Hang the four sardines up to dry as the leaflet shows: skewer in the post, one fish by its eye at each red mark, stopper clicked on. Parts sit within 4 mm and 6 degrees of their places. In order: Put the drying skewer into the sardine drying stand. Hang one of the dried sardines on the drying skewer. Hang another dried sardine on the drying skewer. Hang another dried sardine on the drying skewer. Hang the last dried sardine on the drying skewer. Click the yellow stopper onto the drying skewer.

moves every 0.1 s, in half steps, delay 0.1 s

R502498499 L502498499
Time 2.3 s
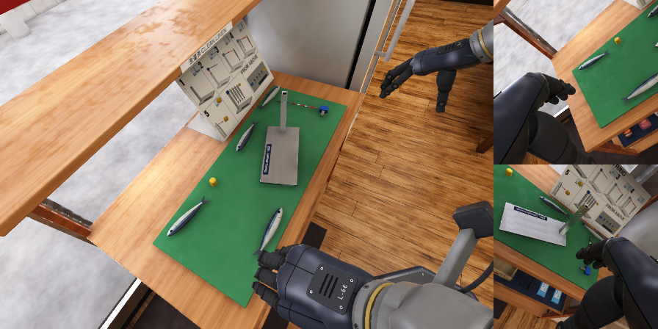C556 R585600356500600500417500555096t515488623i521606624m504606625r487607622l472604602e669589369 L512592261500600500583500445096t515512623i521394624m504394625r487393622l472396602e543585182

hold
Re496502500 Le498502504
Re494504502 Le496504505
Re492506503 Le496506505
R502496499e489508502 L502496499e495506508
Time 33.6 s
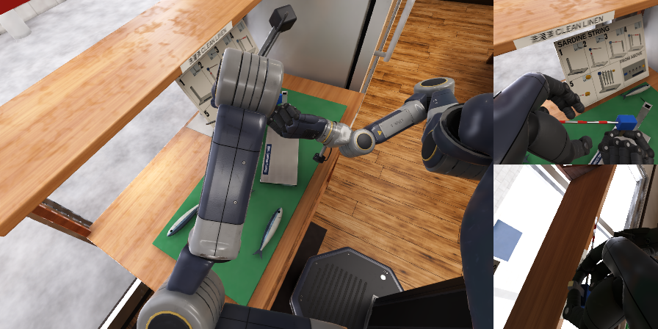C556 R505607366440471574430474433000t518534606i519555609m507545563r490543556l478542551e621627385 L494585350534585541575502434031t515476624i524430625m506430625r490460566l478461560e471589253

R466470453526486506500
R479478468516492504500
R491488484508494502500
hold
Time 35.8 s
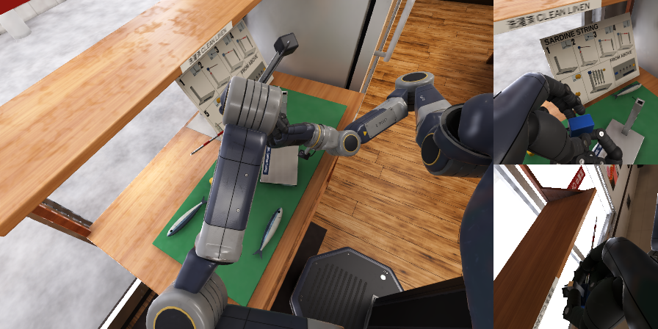C556 R496600354433454559440487421000t518534606i519555609m507545563r490543556l478542551e610625389 L497593354536583543572505430022t515472624i524434625m506435625r490460566l478461560e470597253

Lt500497500i500505500m500505500
Lt500496500i500505500m500505500
Lt500501500i500505500m500501500
Lt500494498i499503499m500503498
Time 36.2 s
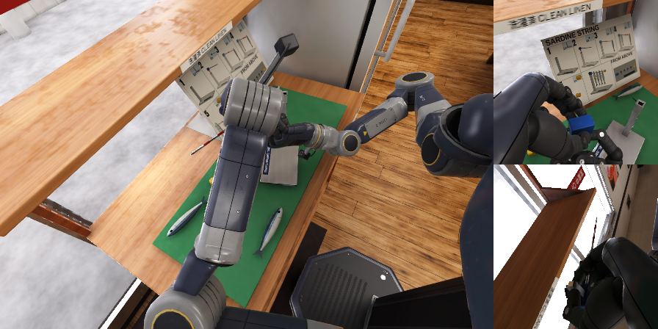C556 R496600354433454559440487421000t518534606i519555609m507545563r490543556l478542551e610625389 L497593354536582544572506431015t515470624i524439626m506439626r490460566l478461560e470597253

Rt501515492i504482486 Lt501482494i498507497m499508496r500500498l501500498
Lt503471489i498512495m499513494r500500497
Lt504470487i498514494m499514493l501500497
Li498515494m499515493r500500497
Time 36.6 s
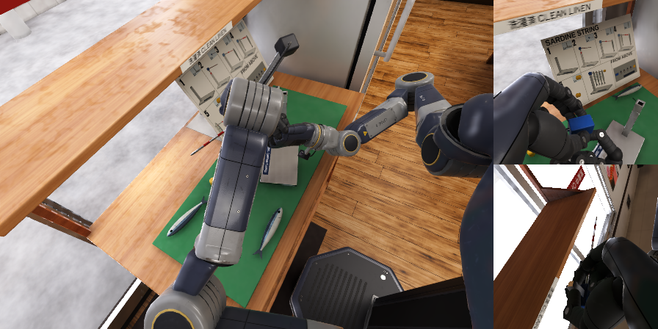C556 R496600354433454559440487421000t518534606i519555609m507545563r490543556l478542551e610625389 L497593354536582544572506431013t515468624i523440625m506441625r490460564l479461558e470597253

Lt503471488r500500497l501500497
hold
Rt501512494i503486489 Lr500500497l500500498
Rt500504498i501495497 Ll500500498
Rt500499500i500501500
Rt500497500i500502500 Lr500499498l500499498
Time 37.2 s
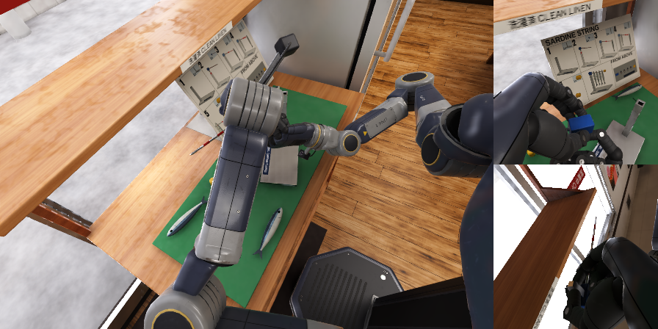C556 R496600354433454559440487421000t518534606i519555609m507545563r490543556l478542551e610625390 L497593354536582544572506431012t515468624i524441625m506441625r490460559l479461554e470597253

Rt500496501i499504500
Rt500495501i499504500
Rt499489500i498513499m500499505r500498504l501498503 Lr499499498l500499499
Rt498487500i498517499m500500506r500499503l500499503
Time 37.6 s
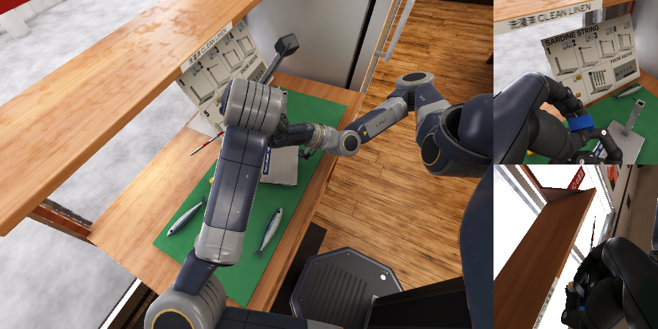C556 R496600354433454559440487421008t518529607i518559609m507545563r490543556l478542551e610625389 L497593354536582544572506431012t515468624i524441625m506441625r490459558l479460552e470597253

Rt499491500m500500506r500498507l500499504
Rt499496500i499507499m500500506r500499504l500499502 Lr500498499l500499499
Rm500499505l501498504
Rr500500502
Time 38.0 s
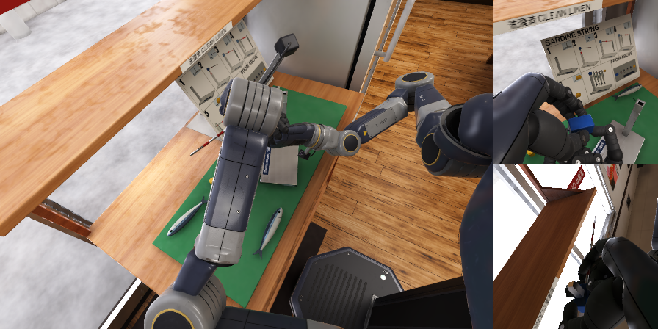C556 R496600354433454559440487421026t516519607i516575608m507544571r490540562l478540555e610625390 L497593354536582544572506431012t515468624i524441625m506441625r490458556l478458551e470597253

Rr500500502l501499503
R502498496r500500502
R504500495r500500502l500500502
R508502493r500500502e497496499
R510506490
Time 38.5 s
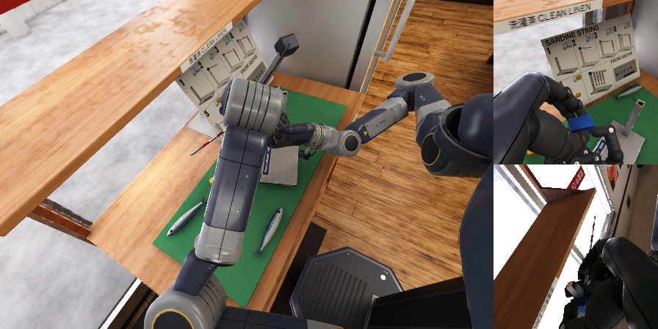C556 R496600354433454559440487421026t516519607i516575608m507543574r490540565l479539559e610625389 L497593354536582544572506431012t515468624i524441625m506441625r490457556l478458551e470597253

R513512483497500499500 L500494496
R514520480495498499500 L500490496500498500500
R496530489487492494500m500500501 L504494507502492499500
R474540499479488487500 L512500525503486498500
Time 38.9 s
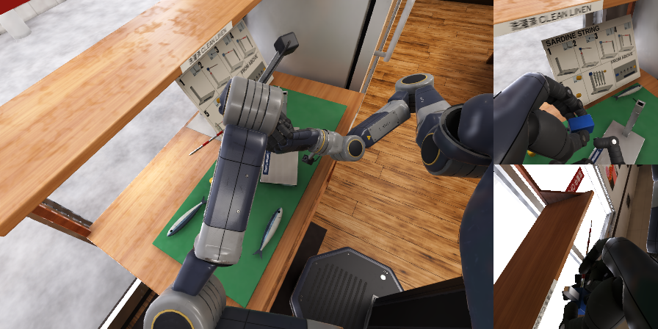C556 R498603351433455559440486421026t516519607i516575608m507543574r490540566l479539560e611627389 L497592353536582544572505431012t515468624i524441625m506441625r490457556l478458551e470596253

R453548506469488483500 L523514552505480497500
R440552512463488480500 L533526573506472494500
R436554509461490476500e446498506 L540532585508468493500
R437556504460496475500e435494507 L542534589508466493500
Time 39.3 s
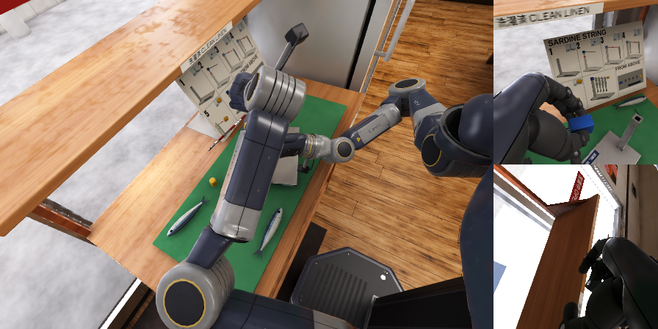C556 R488614353423477560445475420026t516519607i516575608m507543574r490540566l479539560e606630389 L501595365531580552582505443012t515468624i524441625m506441625r490457556l478458551e474595263

R437556495460504475500e422496505 L544538588505464493500
R438556489460508475500e416498498 L544538585503464494500
R441554486460512475500e413498493 L543538579501466497500
R443550485461516476500e410502485 L541536571499470498500
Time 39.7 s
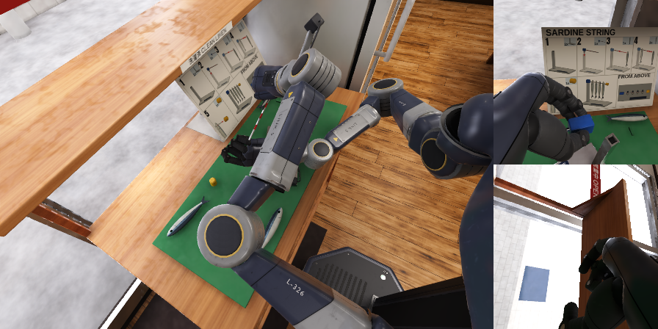C556 R474628353423511563438462431026t516519607i516575608m507543574r490540566l479539560e590629390 L510603385520576561594502466012t515468624i524441625m506441625r490457556l478458551e488594282

R445548481461520476500 L531528554499478498500
R447546475461524476500 L518518531500484500500
R449544472462526478500 L509508511
R453540470461528481500 L503500501502498499500
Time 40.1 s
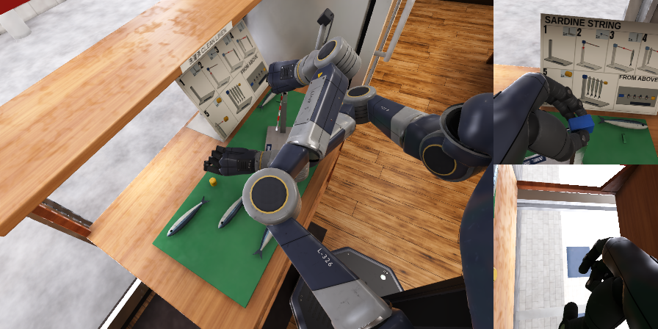C556 R462641350438544565422457454026t516519607i516575608m507543574r490540566l479539560e570631384 L517610398510577563599501483012t515468624i524441625m506441625r490457556l478458551e503594294

R456536468461530481500e421512446
R458532467462530483500e424504444
R460526467462530485500e431502440
R462522466461532488500e437500439 L502498496
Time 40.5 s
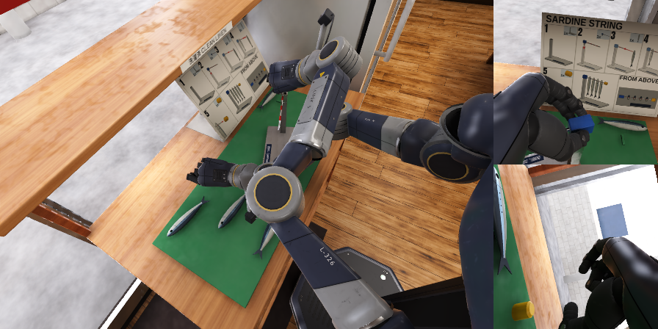C556 R452650344460570559409460486026t516519607i516575608m507543574r490540566l479539560e552633373 L517610399510576564599500484012t515468624i524441625m506441625r490457556l478458551e504594295

R463520464461534488500
R465516463462534490500
R469510462463532491500
R471504461461532492500
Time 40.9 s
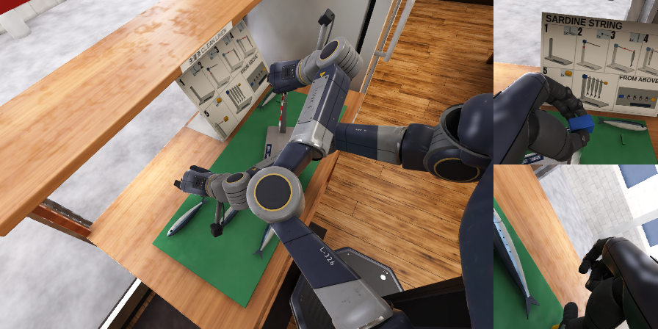C556 R445656336481589541407470521026t516519607i516575608m507543574r490540566l479539560e539633359 L517610399510576564599500484012t515468624i524441625m506441625r490457556l478458551e504594295

R473498460460534495500
R476496458460534495500
R479492459463532496500
R480488461467528498500
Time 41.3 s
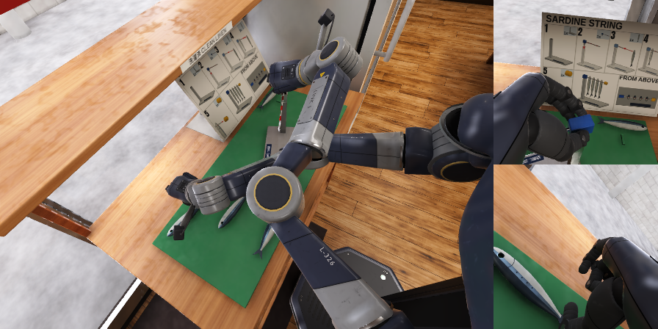C556 R439657326493599515415486552026t516519607i516575608m507543574r490540566l479539560e530629345 L517610398510576564599500484012t515468624i524441625m506441625r490457556l478458551e504594295

R486488471474522499500
R492492482482514501500
R497496490491508501500
hold
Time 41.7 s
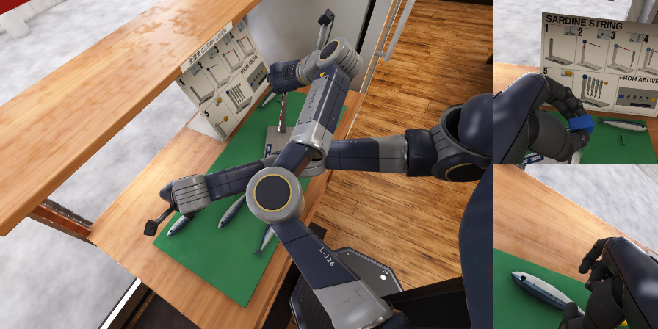C556 R435656319495600496426500567026t516519607i516575608m507543574r490540566l479539560e526625338 L517610398510576564599500484012t515468624i524441625m506441625r490457556l478458551e504594295

hold
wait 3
R503498501 Lt504471488i497516494
hold
hold
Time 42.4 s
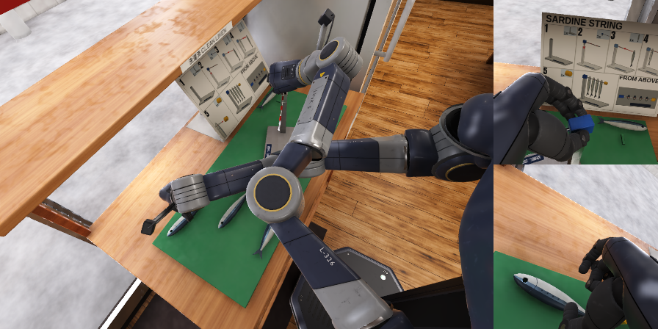C556 R435655319495600495426500568026t516519607i516575608m507543574r490540566l479539560e526625337 L517610398510576564599500484012t515468624i524441625m506441625r490457556l478458551e504594295

hold
L501500497
L499504498
L499506498498498501500
L499508498
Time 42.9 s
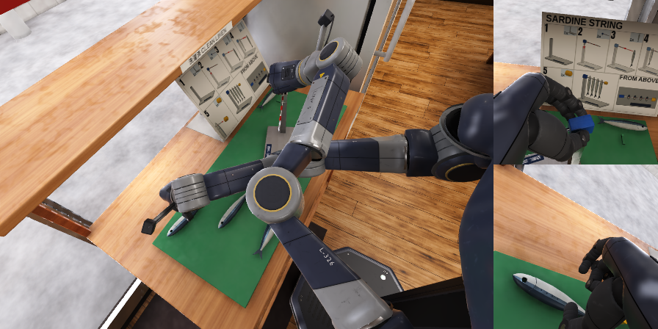C556 R435655319495600495426500568026t516519607i516575608m507543574r490540566l479539560e526625338 L517611398510576564599500484012t515468624i524441625m506441625r490457556l478458551e504594295

L501508497501500502500
L501510497
L501508497
L502508499
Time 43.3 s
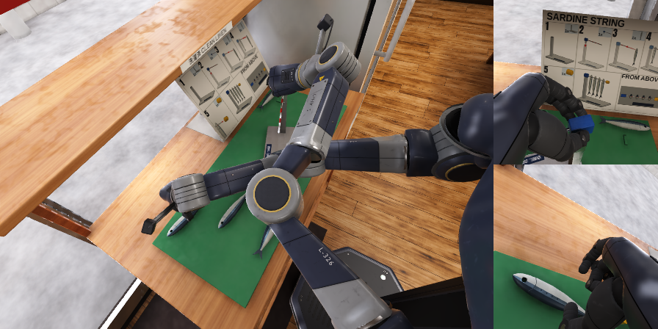C556 R435655319495600495426500568026t516519607i516575608m507543574r490540566l479539560e526625338 L516613398509577564599501485012t515468624i524441625m506441625r490457556l478458551e504595295

L502510499
L502510499
L501510497
L501508497
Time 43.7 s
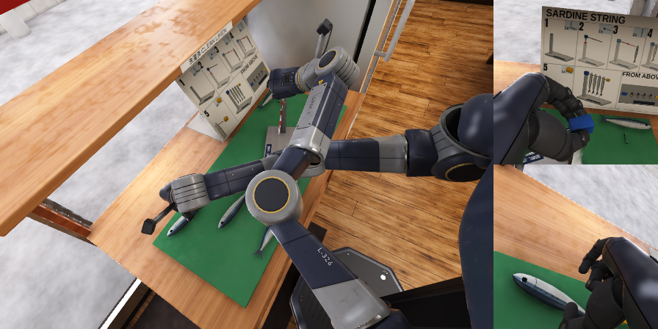C556 R435655319495600495426500568026t516519607i516575608m507543574r490540566l479539560e526625338 L516616399509577564599501485012t515468624i524441625m506441625r490457556l478458551e504597295

L501508497
L501508497e496500498
L501510497e497498499
L501508497
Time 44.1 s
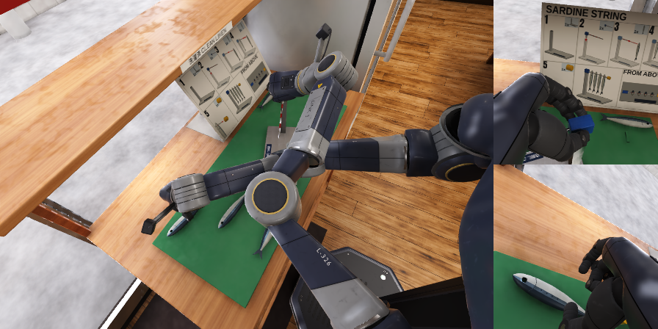C556 R435655319495600495426500568026t516519607i516575608m507543574r490540566l479539560e526625338 L516618399509577564599501485012t515468624i524441625m506441625r490457556l478458551e503598294

L501510497
L501510497
L501510497
L501508497
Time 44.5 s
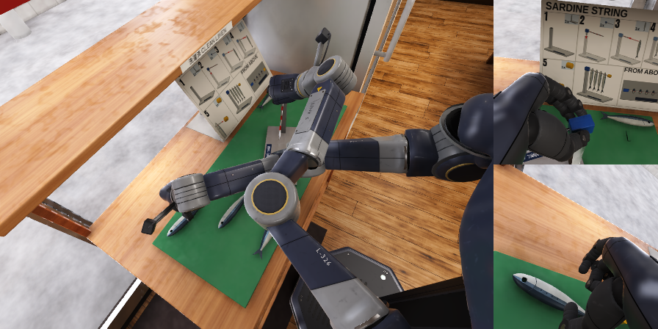C556 R435655319495600495426500568026t516519607i516575608m507543574r490540566l479539560e526625338 L516620399509576564599501485012t516468624i524441625m506441625r490457556l478458551e503598294

L501510497
hold
hold
R502508499
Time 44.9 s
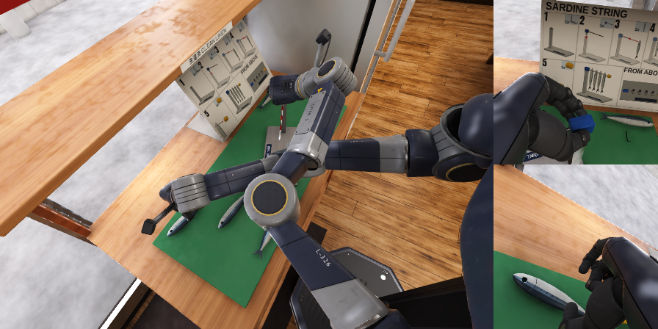C556 R435655319495600495426500568026t516519607i516575608m507543574r490540566l479539560e526625338 L516620398509576564599501485012t516468624i524441625m506441625r490457556l478458551e503599294

R502520499
R504536500
R504550500e508518507
R503550501e507518505
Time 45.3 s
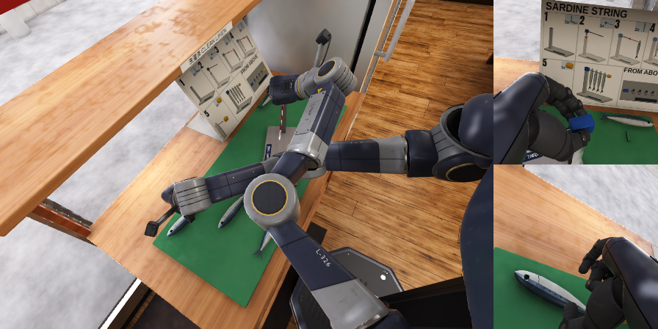C556 R436660319495600495426500568026t516519607i516575608m507543574r490540566l479539560e527627338 L516620398509576564599501485012t516468624i524441625m506441625r490457556l478458551e503599294

R503542501
R502532499
R502526499 Lt502471488i497516493m499514494
R502520499
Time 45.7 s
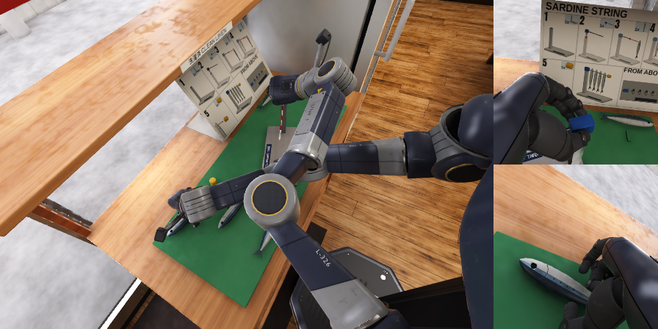C556 R436669319495600495426500568026t516519607i516575608m507543574r490540566l479539560e528631338 L516620398509576564599501485012t516468624i524441625m506441625r490457556l478458551e503599294

R502512499
hold
hold
hold
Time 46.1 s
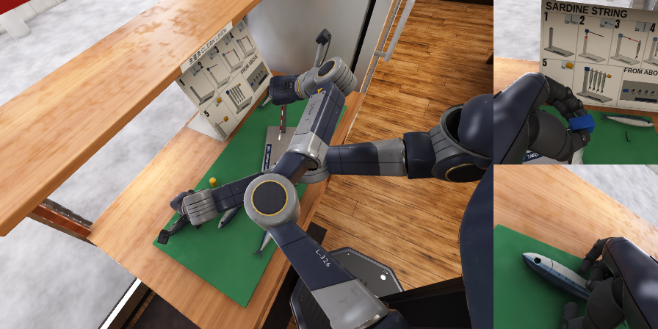C556 R436673319495600495426500568026t516519607i516575608m507543574r490540566l479539560e529633338 L516620398509576564599501485012t516468624i524441625m506441625r490457556l478458551e503599294

R502496499t501505500i501495500
R502494499
R502494499i501495500
R502494499i500495500
Ri500495500
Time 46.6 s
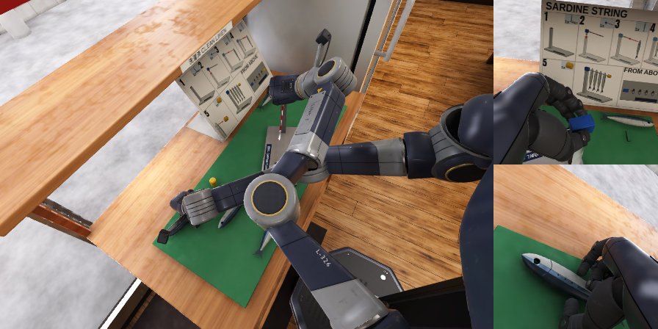C556 R436672319495600495426500568019t517523607i517570607m507543574r490540566l479539560e529632338 L516620398509576564599501485012t516468624i524441625m506441625r490457556l478458551e503599294

Rt500502499i500495500
Rt500503499i500498500
Rt501504500i500501500
Rt501504500 Lt501471488
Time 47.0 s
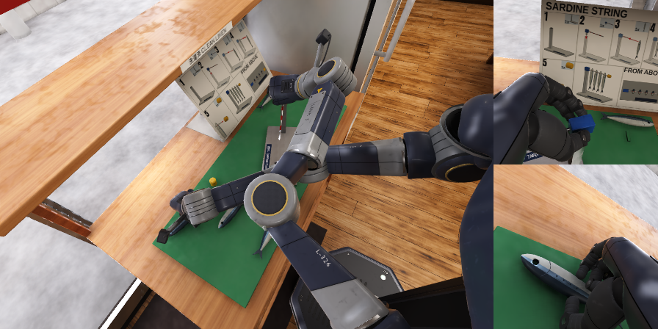C556 R436671319495600495426500568014t517526606i517565608m507543574r490540566l479539560e529632338 L516620398509576564599501485012t516468624i524441625m506441625r490457556l478458551e503599294

Rt501504500
Rt500504500
Rt499500499i500498499
Rt500502498i501495498m500500498r500500498l500501498
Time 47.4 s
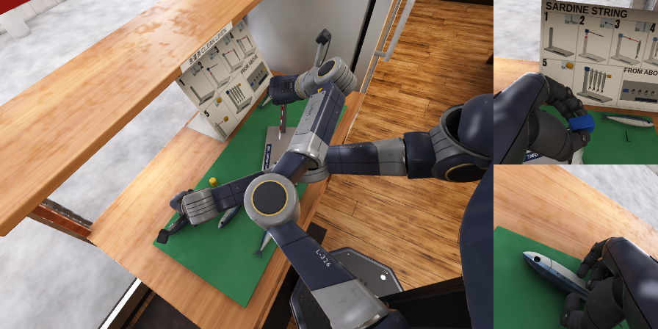C556 R436671319495600495426500568011t518529607i517567608m507543574r490540566l479539560e529632338 L516620398509576564599501485012t516468624i524441625m506441625r490457556l478458551e503599294

Rt500504498i501493498m500500497r500500497l501500497
Rm500500497
Rt500506498i501494498m500500497r500500497l501501497
Ri501494498m500500497r500500497l501500497
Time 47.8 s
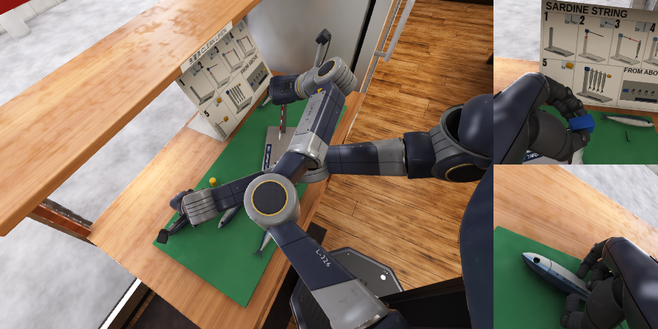C556 R436671319495600495426500568012t517528606i517566608m507543572r490540563l479539557e529632338 L516620398509576564599501485012t516468624i524441625m506441625r490457556l478458551e503599294

Rm500500497
Rm500500497r500500497l500500498
L502498499500500500500
Rm500500497r500501497l500500498
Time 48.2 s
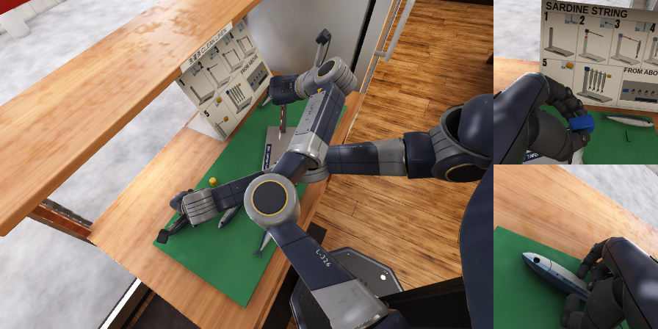C556 R436671319495600495426500568012t517528606i517566608m507543568r491540560l479539554e529632338 L516620398509576564599501485012t516468624i524441625m506441625r490457556l478458551e503599294

hold
Rm500500497l500501498 L501500497
Rm500501498r499501498 L501498497
hold
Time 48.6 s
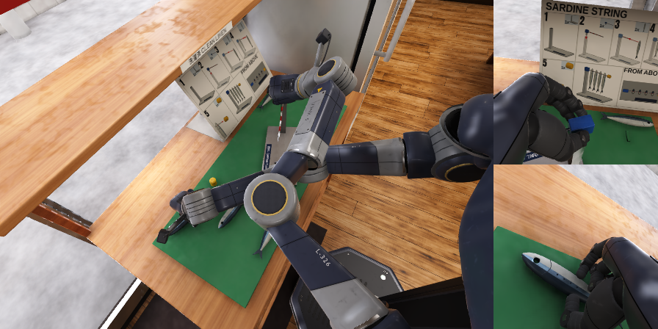C556 R436671319495600495426500568012t517528606i517566608m507543565r491541557l479540552e529632338 L516620398509576564599501485012t515468624i524441625m506441626r490457556l478458551e503599294

hold
Rm500501499r500502499l500501499
hold
L502502499t500485495i498508497m500507496
L501508497498500501500t501500500i500501500m500501500
L501510497497500499500t500501500i500498500m500499500
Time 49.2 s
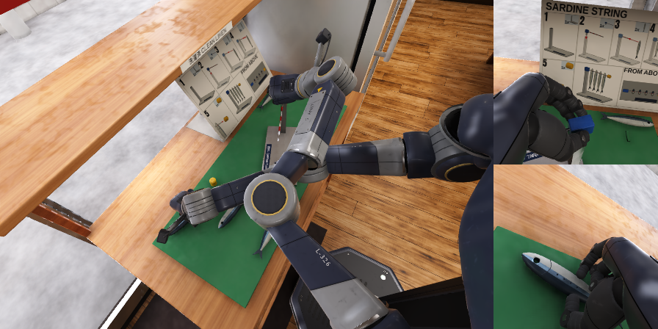C556 R436671319495600495426500568013t517528606i517566608m507545563r490543556l478542551e529632338 L516620399509576564599501485012t515468624i524441625m506441626r490457556l478458551e503599294

Lt500502500i500497500m500497500
Lt499503500i500496500m500496500
L502500499t499507500i500492500m500491500r500501502l500501501
Lt499507500i500492500m500491500r500503503l501503503
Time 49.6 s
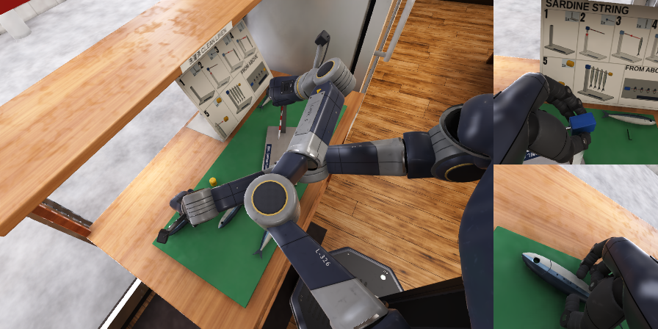C556 R436671319495600495426500568013t517528606i517566608m507545563r490543556l478542550e529632338 L516621398509577563599501485018t516471624i524438625m506438626r490457556l478458551e503599294

Lt500504500r500502506l500501504
Lr500501504l501501503
Lr500500503l501500506
Lr500499504
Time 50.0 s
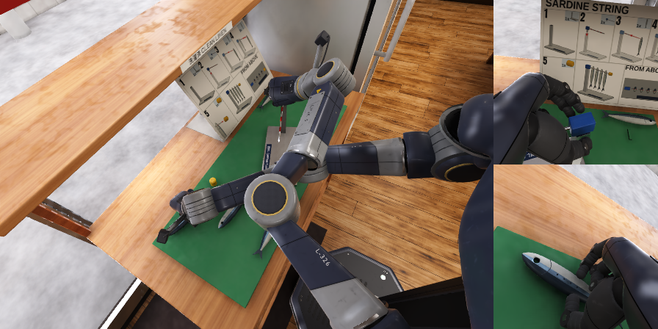C556 R436671319495600495426500568013t517528606i517566608m507545563r490543556l478542550e529632338 L516622398509577563599501485032t515477624i524430625m506429626r490460561l478460554e503599294

Lm500501500
Lr500500502
Lr500500502
L501496495r500501501
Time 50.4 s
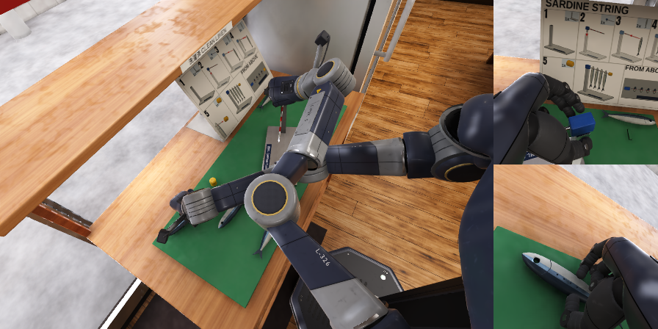C556 R436671319495600495426500568013t517528606i517566608m507545563r490543556l478542550e529632338 L516621398509577563599501485032t515477624i524430625m506430626r490459565l479460559e503599294

L500492493
L499484487
L499476478
L497466474499502498500
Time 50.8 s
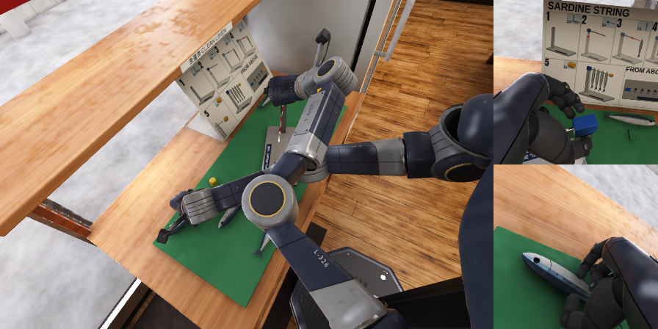C556 R436671319495600495426500568013t517528606i517566608m507545563r490543556l478542550e529632338 L516619396509577563599501485032t515477624i524430625m506430626r490460566l479460559e502599294

L492458474498504497500
L491458480497506495500
L492464486496506493500
L493476492497504495500e495484496
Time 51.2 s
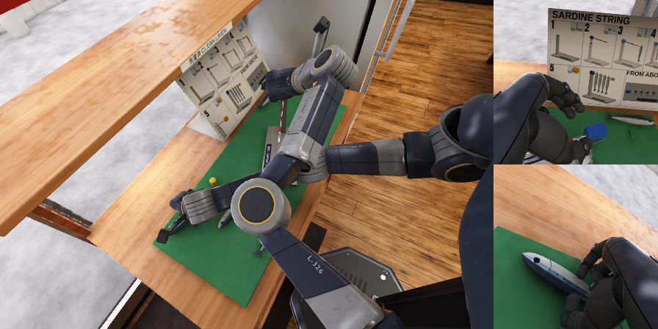C556 R436671319495600495426500568013t517528606i517566608m507545563r490543556l478542550e529632338 L514611392514578562598497481032t515477624i524430625m506430626r490460566l479460559e498596291

Le495488496
L502498499
L503500498500500500500
L503500498
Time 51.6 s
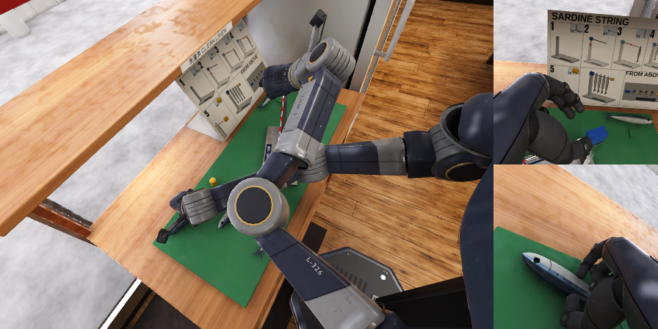C556 R436671319495600495426500568013t517528606i517566608m507545563r490543556l478542550e529632338 L514609391516578561598496480032t515477624i524430625m506430626r490460566l479460559e497593290

Li500498501m500500499
Lt500508502i499489502m500508495
Lt499520502i496477502m499522478
Lt500530499i493470498m500526459
Lt500527497i493476496m501518459
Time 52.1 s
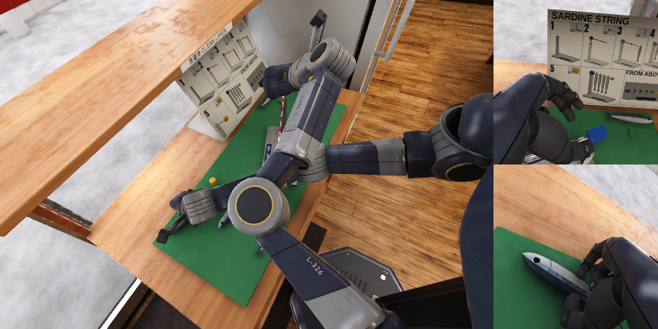C556 R436671319495600495426500568013t517528606i517566608m507545563r490543556l478542550e529632338 L514609391516578561598495480041t515485626i523419628m505440618r490460566l479460559e497593290

Li495487496
Lm500500488
hold
Lm500499497
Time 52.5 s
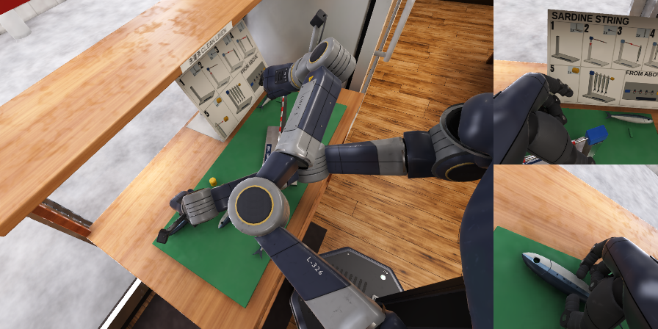C556 R436671319495600495426500568013t517528606i517566608m507545563r490543556l478542550e529632338 L514609391516578561598495480070t515512623i516395624m506457577r490460566l479460559e497593290

hold
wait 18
R502492499 L495488491504498502500t500494502i499513502
R502486499 L488472484507498505500t500489501i499519496
R501474497 L477448472515496510500t500489501
